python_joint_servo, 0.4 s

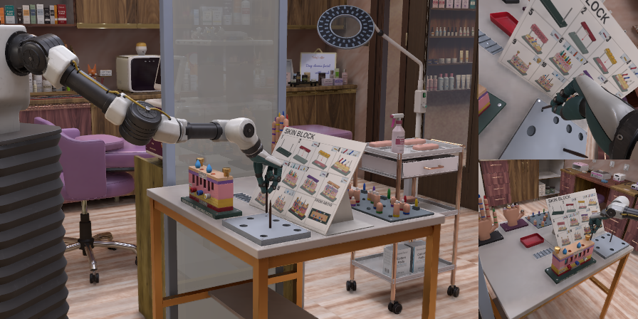R joints 12 54 62 45 -48 12, 421 -689 107, 0 0 -100, 85 -53 0, 0, tips 14 40 125, 23 50 126, 6 55 125, -10 40 65, -21 39 59. Torso joints 438. Base. Camera -1438 -1453 588, 89 41 -19, 42 -91 0
arm.servo_j([0.202, 0.940, 1.077, 0.788, -0.834, 0.218])
arm.gripper.move(0.000)
arm.move_thumb(0.014, 0.040, 0.125)
arm.move_index(0.023, 0.050, 0.126)
arm.move_middle(0.006, 0.055, 0.125)
arm.move_ring(-0.010, 0.040, 0.065)
arm.move_little(-0.021, 0.039, 0.059)
torso.move(0.438)
base.move(0.000, 0.000, 0.000)

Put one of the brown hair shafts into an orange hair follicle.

arm.servo_j([0.181, 0.947, 1.325, 0.675, -1.002, 0.428])
arm.move_thumb(0.015, 0.044, 0.125)
arm.move_index(0.024, 0.053, 0.125)
